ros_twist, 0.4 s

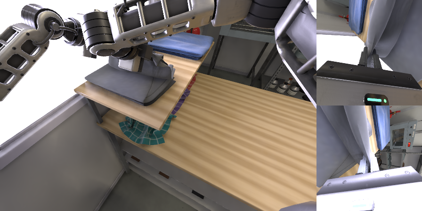R 540 -75 1155, 66 -53 -54, 42 -34 84, 8. L 648 60 1157, 65 -53 -54, -42 34 -84, 10. Base. Head -11 46. Camera 119 -16 1356, 68 -14 -72, -20 -98 0

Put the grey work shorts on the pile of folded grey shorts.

right_twist: {linear: {x: -0.041, y: 0.035, z: -0.049}, angular: {x: 0.06, y: 0.08, z: 0.00}}
right_gripper: {position: 0.005}
left_twist: {linear: {x: -0.043, y: 0.036, z: -0.053}, angular: {x: 0.07, y: 0.06, z: 0.00}}
left_gripper: {position: 0.007}
cmd_vel: {linear: {x: 0.000, y: 0.000}, angular: {z: 0.000}}
head: {pan: 0.00, tilt: 0.00}
